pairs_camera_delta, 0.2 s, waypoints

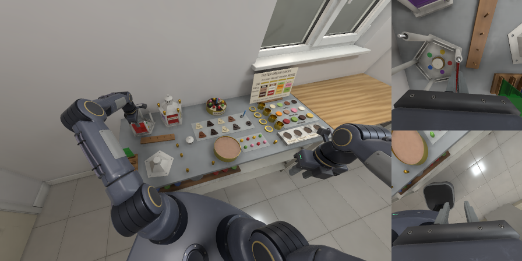R 379 157 478, 0 62 79, 97 19 -15, 35. L -392 -38 887, 0 61 79, 21 77 -60, 3. Base. Head 14 52. Camera 787, 0 -62 -79

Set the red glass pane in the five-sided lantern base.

R: position x=+0 y=+0 z=+0 rotation rx=+0.0 ry=+0.0 rz=+0.1 | L: position x=+0 y=+0 z=-1 rotation rx=-0.1 ry=-0.4 rz=+0.3 grip=+21 | base forward=+0 left=+0 turn_left=+0.0
